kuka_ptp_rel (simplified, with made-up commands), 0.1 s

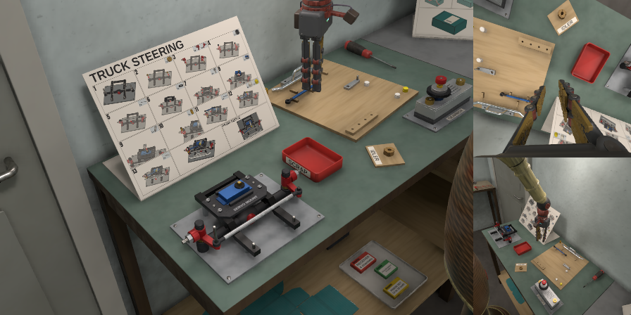R joints -6 23 36 85 1 35 -25, 604 63 1030, -1 1 -100, -51 86 1, 30. Torso joints 415. Base. Camera -200 773 1621, 68 -40 -61, -55 -83 -7

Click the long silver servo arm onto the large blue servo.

PTP_REL {A1 1.09, A2 0.55, A3 -0.32, A4 -0.66, A5 0.04, A6 0.53, A7 -4.68}
